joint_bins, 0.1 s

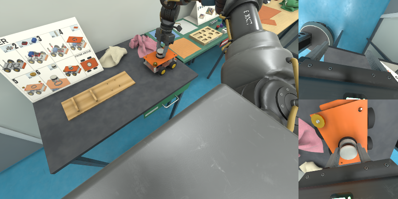R joints 111 47 -127 73 -70 28 24, 573 -466 881, 0 17 -99, -100 -2 0, 49. L joints 135 52 -132 116 -75 21 -118, 450 400 962, 0 0 -100, 100 9 0, 110. Torso joints 642. Base. Head -36 58. Camera 107 -41 1324, 43 -31 -84, -58 -81 0

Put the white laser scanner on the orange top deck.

128 128 128 128 128 128 128 90 128 128 128 128 128 128 128 255 128 128 128 128 128 128
